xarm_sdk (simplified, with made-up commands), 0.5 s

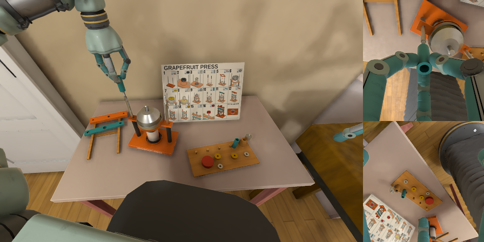R 333 -370 340, 0 0 -100, -64 77 0, 142, tips 0 -82 147, 71 41 147, -71 41 147. L 490 313 343, 1 -1 -100, 83 -55 2, 15, tips 0 16 146, 13 -8 146, -14 -7 146. Base. Camera 103 16 599, 67 14 -73, 20 -98 0
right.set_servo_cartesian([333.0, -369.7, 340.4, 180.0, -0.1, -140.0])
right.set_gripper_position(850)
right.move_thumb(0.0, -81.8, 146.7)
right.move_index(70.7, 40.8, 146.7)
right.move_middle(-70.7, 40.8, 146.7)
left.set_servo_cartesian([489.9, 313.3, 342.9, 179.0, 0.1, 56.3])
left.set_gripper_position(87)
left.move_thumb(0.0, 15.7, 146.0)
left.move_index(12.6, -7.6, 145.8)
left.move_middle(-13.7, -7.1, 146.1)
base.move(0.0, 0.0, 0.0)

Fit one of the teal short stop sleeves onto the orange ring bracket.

right.set_servo_cartesian([333.0, -369.9, 340.3, 180.0, -0.1, -140.0])
left.set_servo_cartesian([490.3, 313.4, 309.3, 179.0, 0.1, 56.3])
left.set_gripper_position(0)
left.move_thumb(0.0, 5.7, 141.0)
left.move_index(0.1, -2.1, 139.0)
left.move_middle(0.0, 0.1, 138.8)
